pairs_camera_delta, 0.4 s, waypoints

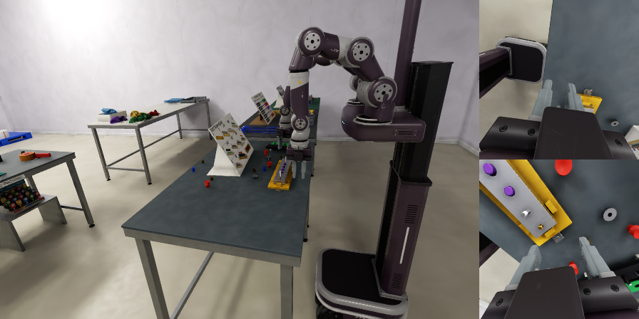R 267 -67 1433, 7 93 36, -71 -21 67, 67. L 245 63 1020, 7 93 37, -95 -5 31, 25. Base. Camera 569, -7 -93 -36

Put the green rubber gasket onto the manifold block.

R: position x=+22 y=-41 z=+100 rotation rx=+2.0 ry=+23.5 rz=+9.1 | L: position x=+0 y=+0 z=+0 | base forward=+0 left=+0 turn_left=+0.0
